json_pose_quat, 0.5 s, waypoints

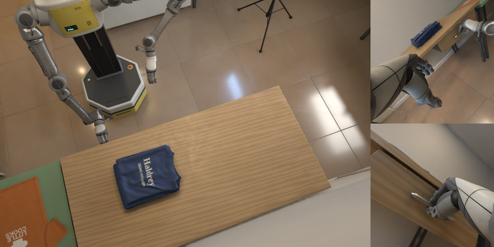R 727 -103 710, 89 0 -46, 46 0 89, 0, tips 17 40 134, 21 51 134, 5 48 132, -11 52 129. L 404 314 831, 17 -4 -98, -95 26 -17, 79, tips 11 -3 134, 25 -99 135, 7 -99 135, -11 -99 131. Base. Camera 1333 218 2459, -31 11 -94, 34 94 0
{"right": {"position": [0.727, -0.103, 0.710], "rotation": [0.366, 0.604, 0.604, 0.368], "gripper": 0.000, "thumb": [0.017, 0.040, 0.134], "index": [0.021, 0.051, 0.134], "middle": [0.005, 0.048, 0.132], "ring": [-0.011, 0.052, 0.129]}, "left": {"position": [0.404, 0.314, 0.831], "rotation": [0.054, -0.604, 0.792, -0.068], "gripper": 0.079, "thumb": [0.011, -0.003, 0.134], "index": [0.025, -0.099, 0.135], "middle": [0.007, -0.099, 0.135], "ring": [-0.011, -0.099, 0.131]}, "base": [0.000, 0.000, 0.000]}

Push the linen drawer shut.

{"right": {"position": [0.730, -0.103, 0.711], "rotation": [0.365, 0.605, 0.605, 0.367], "thumb": [0.016, 0.068, 0.122], "index": [0.021, 0.040, 0.128], "middle": [0.005, 0.046, 0.131]}, "left": {"position": [0.404, 0.314, 0.832]}, "base": [0.000, 0.000, -0.001]}
